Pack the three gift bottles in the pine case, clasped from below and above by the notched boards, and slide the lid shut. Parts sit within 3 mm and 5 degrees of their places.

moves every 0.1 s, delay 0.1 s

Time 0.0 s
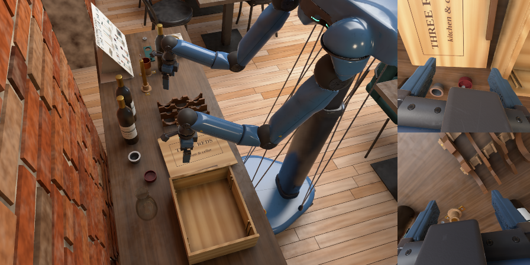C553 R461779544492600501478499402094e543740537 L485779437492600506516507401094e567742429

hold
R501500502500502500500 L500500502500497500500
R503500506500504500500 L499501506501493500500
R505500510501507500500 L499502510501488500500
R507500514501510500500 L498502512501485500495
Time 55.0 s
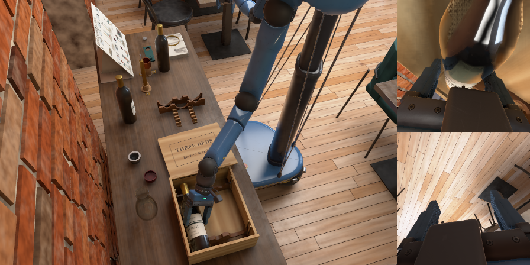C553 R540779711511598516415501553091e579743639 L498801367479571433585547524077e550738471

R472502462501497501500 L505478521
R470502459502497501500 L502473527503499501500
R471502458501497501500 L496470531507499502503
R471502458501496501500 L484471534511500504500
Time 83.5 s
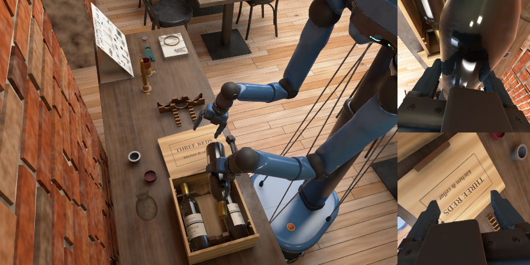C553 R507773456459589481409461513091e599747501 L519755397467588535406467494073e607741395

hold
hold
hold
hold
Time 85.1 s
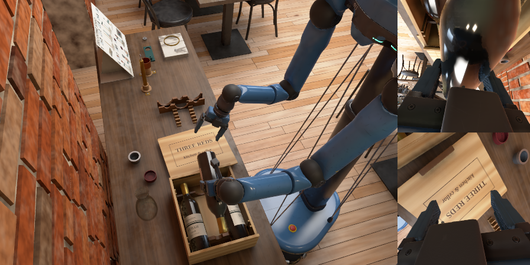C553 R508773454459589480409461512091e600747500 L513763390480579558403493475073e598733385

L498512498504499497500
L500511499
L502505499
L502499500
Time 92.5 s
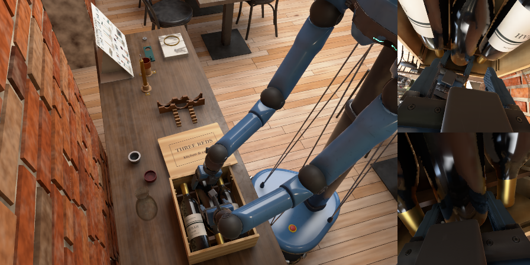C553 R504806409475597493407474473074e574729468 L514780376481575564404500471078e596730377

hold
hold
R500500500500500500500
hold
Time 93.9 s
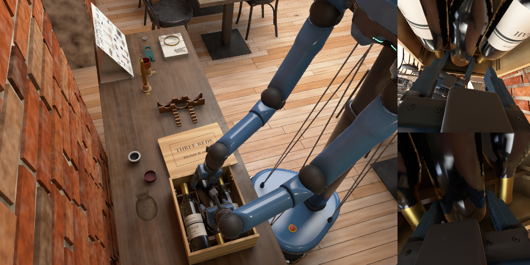C553 R504802410475597493407474473080e575730468 L514780376480575563404496474078e596730377

R510458502499502500496 L504497502494509514500
R509455502497507499500 L504497502495509514500
R505460505495511498490 L504497502495510514492
R498470512494515498500 L504497503494510515500
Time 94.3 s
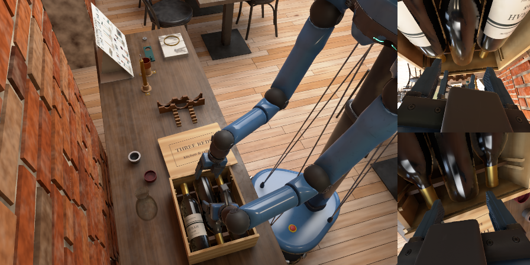C553 R508784411475596492406474480070e579734472 L516779377472575560404474489069e602734380

R491482523493517498493 L504497503494510515495
R486493536493517498500 L504497503494509514500
R485502546494516498494 L504496504494509514496
R485506551495514499500 L505495504494510515500
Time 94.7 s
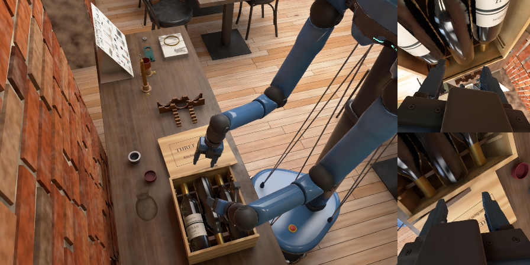C553 R504778423475596488403476507057e580737478 L518778378464574557412453506058e608738383

R485507551496514500495 L505495504494510515495
R485508550496514500500 L505496504495509514500
R485508550496515499494 L505495503495509514496
R484507551496515499500 L506495503494509514500
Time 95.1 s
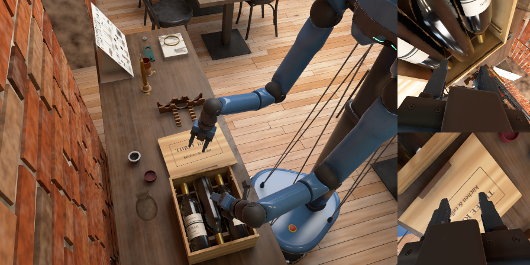C553 R497781446474596487407478529046e582741489 L520776380456570556426436523049e614742386

R484506551496515500494 L506495504494509515495
R485506552495515500500 L505495504494509515500
R486507552495515500494 L506495504493510514496
R486507551496515500500 L506494505493509514500
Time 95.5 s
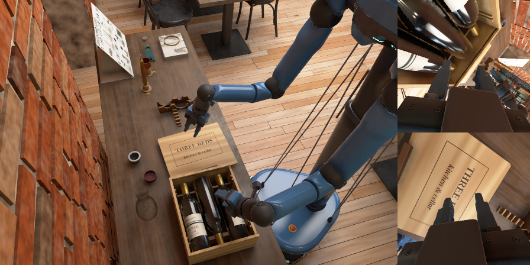C553 R490784468471595486416482551034e583742497 L522774381449565556447425539040e620744389

R487506551496515500495 L506494505494509515496
R487506552496515500500 L507494505494509515500
R488507552496515500500 L507494505494509514500
R489506552496515500500 L507494505494509514500
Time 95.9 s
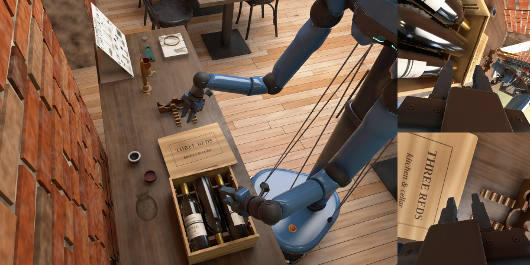C553 R484787491469594486430487570029e582743504 L525771383443559557470421553036e625746391

R489506552495515501500 L506494505493509515500
R489507552495515501500 L507494506493509515500
R489507553496515500500 L507493506494509515500
R489506553496515500500 L507494506494509514500
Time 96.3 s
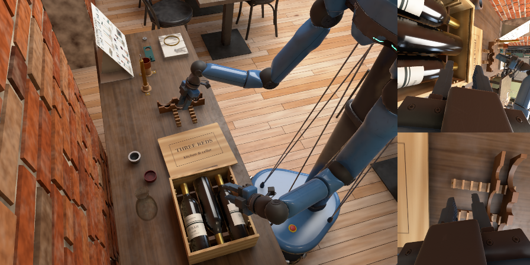C553 R478791514465593486448493585029e579741511 L528768386439552559497423564036e630747394

R489508550496515501500 L507494506493509514500
R488510546496514501500 L508494506493508515500
R489511538496511501500 L508494506494508514500
R490513524498507500500 L508494506494508513500
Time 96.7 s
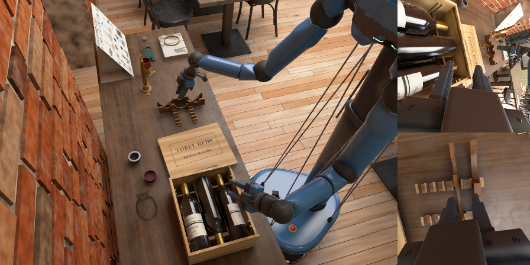C553 R473795535462592488467499594029e573738519 L531766388436545562521432571036e634748396

R493513512500503500500 L507494505494507512500
L505496504496506510500
R499501500 L503497502497504507500
L502499501
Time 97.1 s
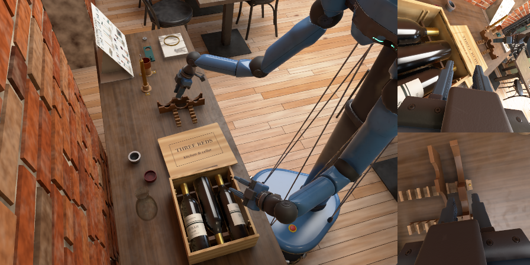C553 R470799540461591488471500596029e569735522 L534764391435539565539443573036e637748398

hold
hold
hold
hold
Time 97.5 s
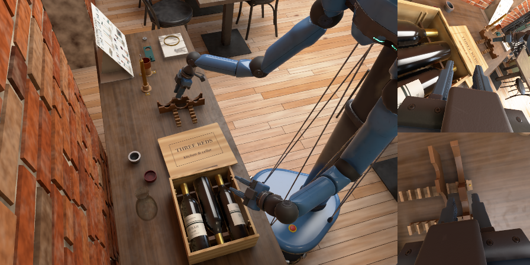C553 R470799540461591489471500596029e568735522 L534763391435539565540445573036e637748398

hold
R500499499
hold
R500499499
hold
L500500499
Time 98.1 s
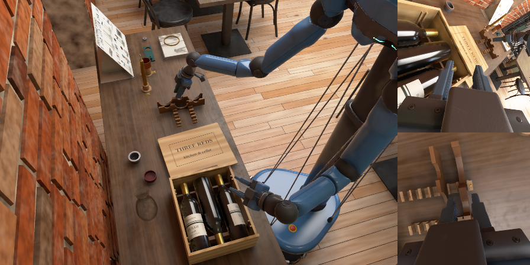C553 R470799540461591489471500596029e569735522 L534763391435539565540444573036e637748398

hold
R499505500499501500500
R497512500
R496515499
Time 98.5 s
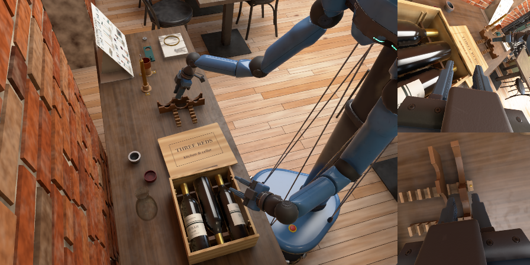C553 R470800540461591488472500596029e568735522 L534764390435539565540444573036e637748398

R495514498
R495511499
R496509499
R498505499
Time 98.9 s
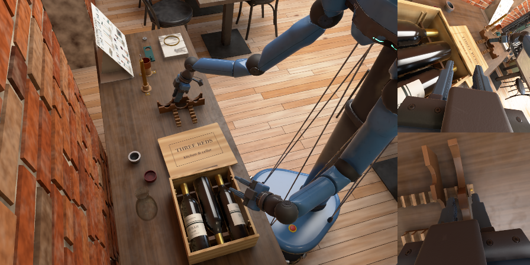C553 R468806539461591488472501596029e565732523 L534764390435539565540444573036e637748398

R500501500
hold
R500500501500500500471
hold
